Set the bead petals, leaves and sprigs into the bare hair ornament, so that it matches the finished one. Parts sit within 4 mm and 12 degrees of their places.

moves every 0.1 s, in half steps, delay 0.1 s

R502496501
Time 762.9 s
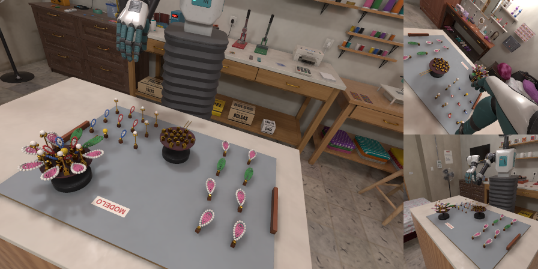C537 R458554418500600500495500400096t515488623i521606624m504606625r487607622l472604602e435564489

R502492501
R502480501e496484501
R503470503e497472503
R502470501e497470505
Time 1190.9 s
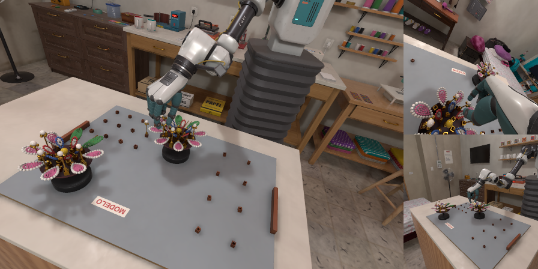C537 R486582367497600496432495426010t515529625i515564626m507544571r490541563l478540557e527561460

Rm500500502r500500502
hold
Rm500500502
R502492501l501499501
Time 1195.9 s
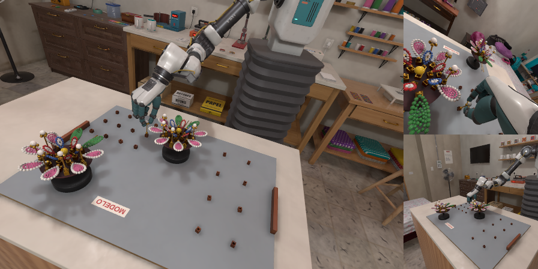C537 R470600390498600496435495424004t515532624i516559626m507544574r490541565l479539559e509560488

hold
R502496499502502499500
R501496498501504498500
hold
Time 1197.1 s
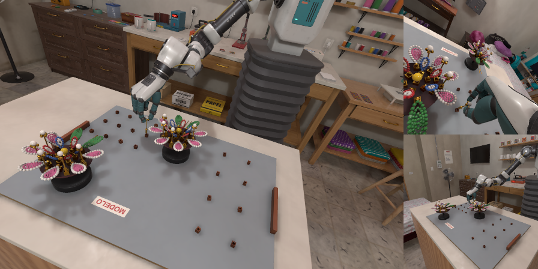C537 R469595389499600496433496426004t515533625i516559626m507544571r490541563l479540557e507558487

R514440506500492500500
R530438510500482500500
R545436513500474500500
R560436506500466500500
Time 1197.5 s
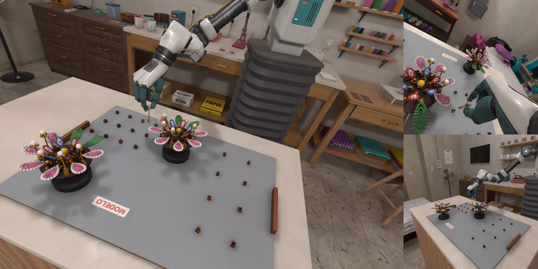C537 R473582391499600497440496420004t515533625i516559626m507544571r490541563l479540557e498550492

R564438493502460499500
R565446474502458499500
R563458456500460500500
R560478440499460498500
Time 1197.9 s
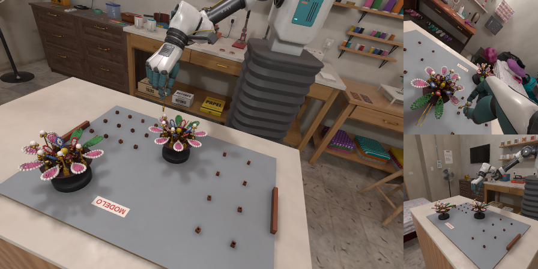C537 R486570388499600497464497407004t515533625i516559626m507544571r490541563l479540557e498549488

R558492426499462498500
R556498410500462500500
R553500405500464500500
R542510420501472502500
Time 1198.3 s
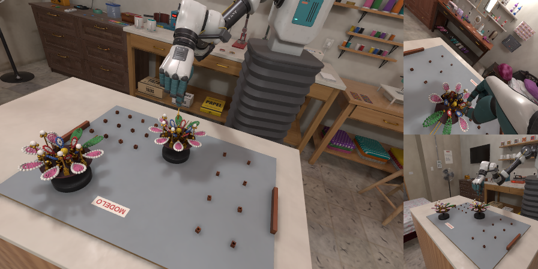C537 R498569372501600497491497400004t515533625i516559626m507544571r490541563l479540557e514556465

R528524443499480502500
R513534473
R505534495
R501526504
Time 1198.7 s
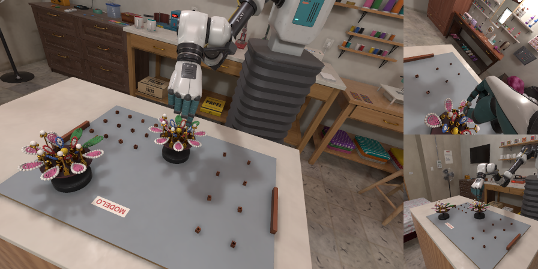C537 R502575361501600497503497400004t515533625i516559626m507544571r490541563l479540557e522557458

R501514502500500500500
hold
hold
hold
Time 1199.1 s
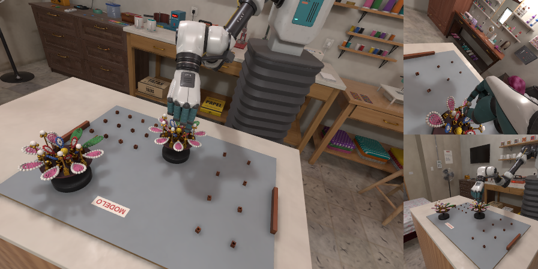C537 R502578361501600497503497400004t515533625i516559626m507544571r490541563l479540557e522557458

R503496503
hold
hold
hold
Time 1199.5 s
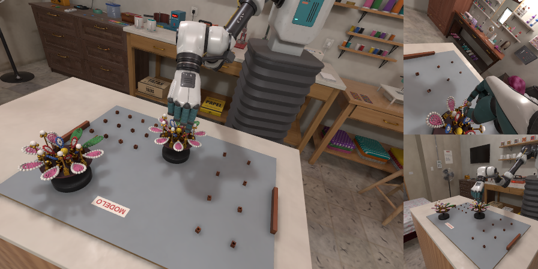C537 R502578361501600497503497400004t515533625i516559626m507544571r490541563l479540557e522558458

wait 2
R502496501502498499500
R502496501504498501500
hold
R502498501502498501500
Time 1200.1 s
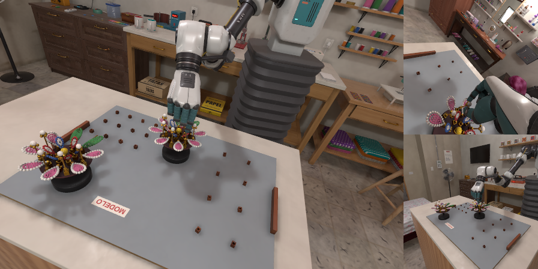C537 R502578361501600499504499400004t515533625i516559626m507544571r490541563l479540557e522557457

hold
R503500503502498499500
R503502503
R501504504502500501500
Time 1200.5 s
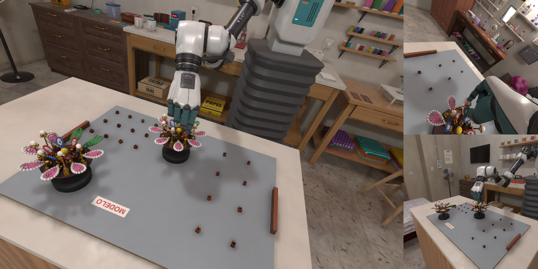C537 R502579361501600500505500400004t515533625i516559626m507544571r490541563l479540557e523557456

R501504502
R502504501
R502502501
R503502503
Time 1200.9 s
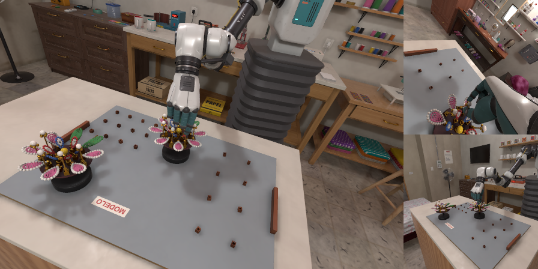C537 R502580361500600501505501400004t515533625i516559626m507544571r490541563l479540557e523557456

R502500501
R502500501
hold
hold
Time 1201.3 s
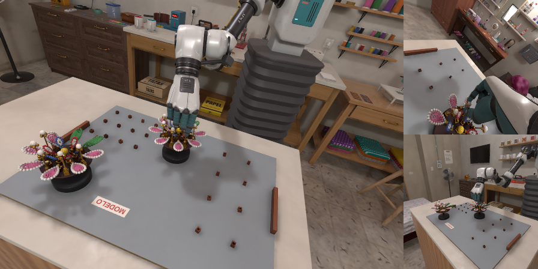C537 R502581361500600501505501400004t515533625i516559626m507544571r490541563l479540557e523557456

hold
hold
hold
R503496503
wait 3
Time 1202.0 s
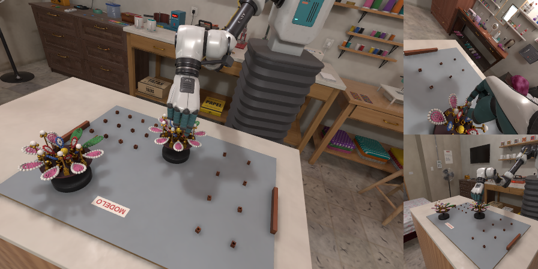C537 R502581362500600501505501400004t515533625i516559626m507544571r490541563l479540557e523557457

hold
R501498504
R501500504
R502502501
R502502501
R502500501
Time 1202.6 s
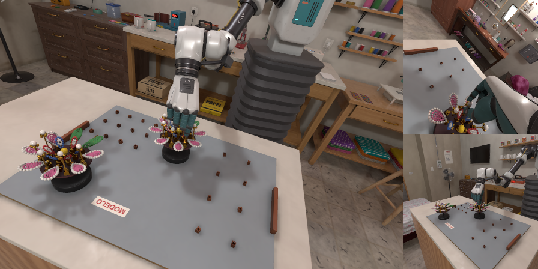C537 R502582362500600501505501400004t515533625i516559626m507544571r490541563l479540557e523557457

hold
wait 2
Rt499502500i500498500
Rt500501500i500499500
Rt500498500i500502500
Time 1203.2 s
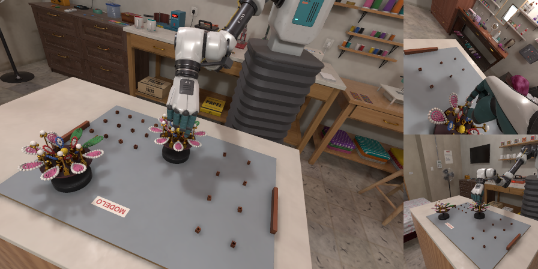C537 R502582362500600501505501400004t515532625i516559626m507544571r490541563l479540557e523558457

Rt501496500i500504500
Rt500496500i499504500
Ri499504500m500500501r500500501
Rt500500499m500500502r500500502l500500501
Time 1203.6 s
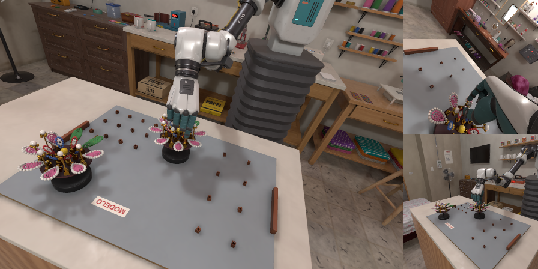C537 R502582362500600501505501400010t515529625i515563626m507544571r490541563l479540557e523558457

Rl500500502
Rm499500502r500500502
hold
Rl500499501
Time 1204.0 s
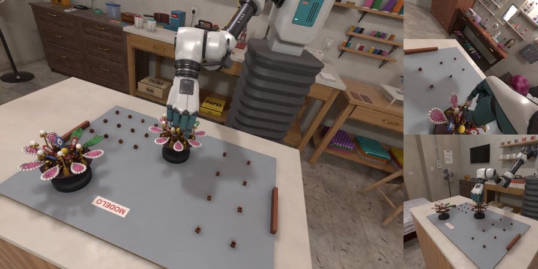C537 R502582362500600501505501400010t515529624i515564626m506544573r490540565l478540559e523558457

R503492503m500499501
R501484504
R499472504
R491460513t500488500i500512499
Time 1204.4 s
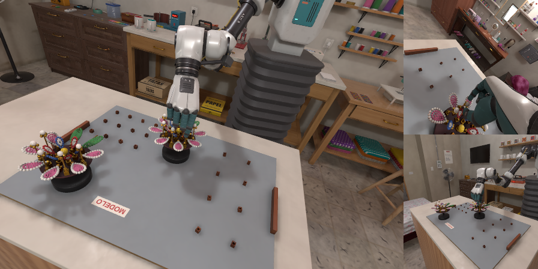C537 R502581362500600501505501400010t515529624i515564626m506543574r490540565l478539559e523557457

R476448527t500476500i500523499
R458442543t500466500i499533500
R443438557t500470499i500530499
R438438563t500479498i501519498
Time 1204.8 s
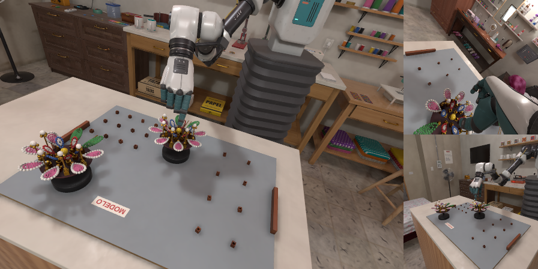C537 R494569370500600501505501400058t515497625i514598626m506543574r490540565l478539559e510552464

R444438559
R458442545t500497499
R478448527
R492464510
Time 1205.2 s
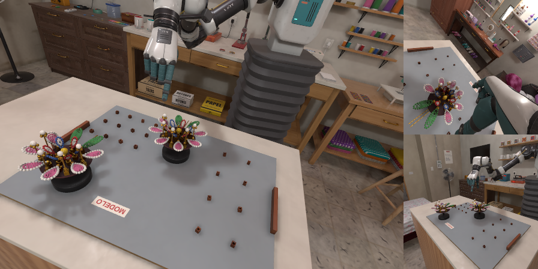C537 R484559379500600501505501400071t515488623i515605624m506543574r490540565l478539559e498544473

R499478502
hold
hold
hold
R502498501
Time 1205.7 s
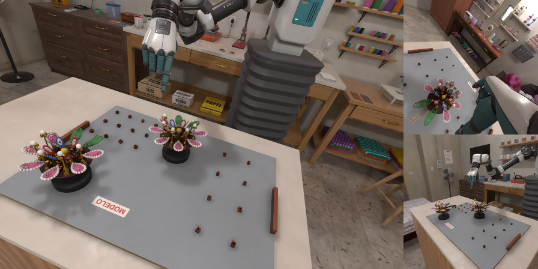C537 R484556379500600501505501400071t515488623i515605624m506543574r490540565l478539559e495540474

R502498501
hold
hold
hold
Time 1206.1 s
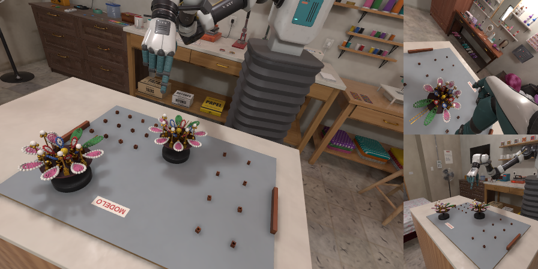C537 R484556379500600501505501400071t515488623i515605624m506543574r490540565l478539559e495540474

hold
hold
hold
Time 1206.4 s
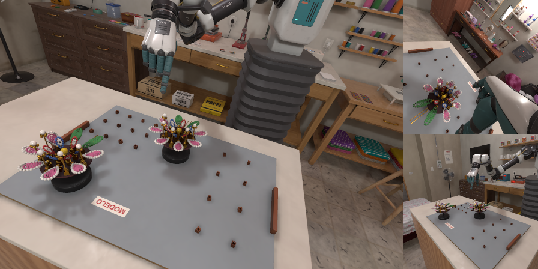C537 R484556379500600501505501400071t515488623i515605624m506543574r490540565l478539559e495540474

hold
hold
hold
hold
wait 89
done
